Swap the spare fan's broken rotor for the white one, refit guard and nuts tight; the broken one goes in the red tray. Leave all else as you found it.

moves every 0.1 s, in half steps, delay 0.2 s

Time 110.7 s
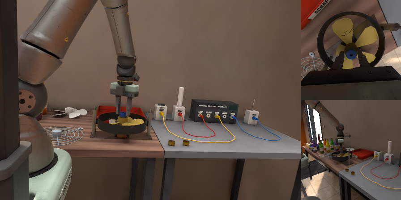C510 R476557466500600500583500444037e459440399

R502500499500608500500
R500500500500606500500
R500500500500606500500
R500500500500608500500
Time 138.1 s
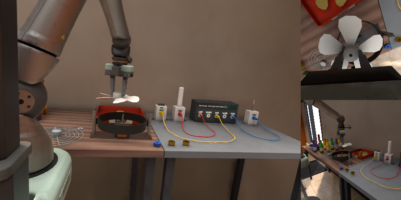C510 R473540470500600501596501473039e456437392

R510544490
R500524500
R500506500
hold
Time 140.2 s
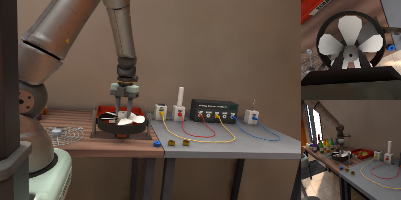C510 R477559466500600501595501470039e463441397

R500512500
R500508500
R500504500
hold
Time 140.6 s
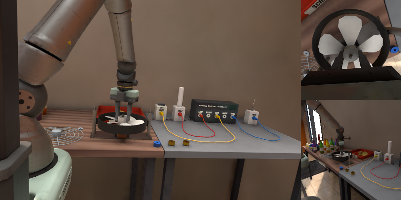C510 R477563466500600501595500470039e465443400

hold
R500504500500500500512
hold
hold
hold
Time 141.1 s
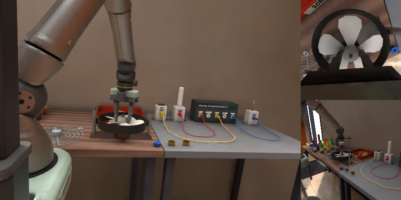C510 R477563466500600501595500470051e465443400

R500490500500498500500
R500474500500492500500e499492486
R508452497500480500500e496486471
R518430491500464500500e489480458
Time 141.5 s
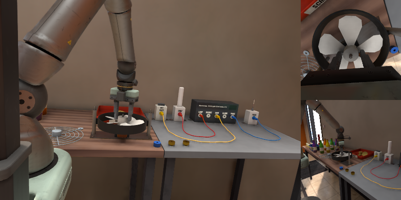C510 R476560466500600501596500473051e465442398

R536424481500450500492e490480453
R559438469500444500500e500486453
R576460461500444500500e513496458
R585480454500448500500
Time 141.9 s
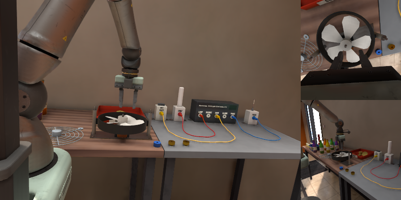C510 R485546462500600501600500507043e463438388

R590500453500452500500
R588518454499450498500
R577540460499446498500
R562564469500442500500
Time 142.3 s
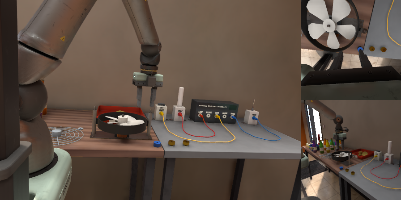C510 R504545451500600501589500545043e470440381

R543582478500444500500e570544493
R523588488499450498500e564546502
R508576497500464497500
R503554500
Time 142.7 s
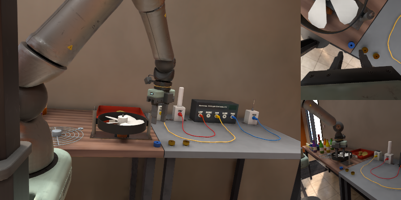C510 R514559446499600500566500575043e481447379

R500530500500498500500
R500512500
hold
hold
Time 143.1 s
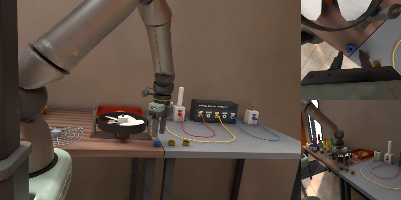C510 R515570446500600500557500582043e489453382

R499516498
R497532500
R498536501
R500532500
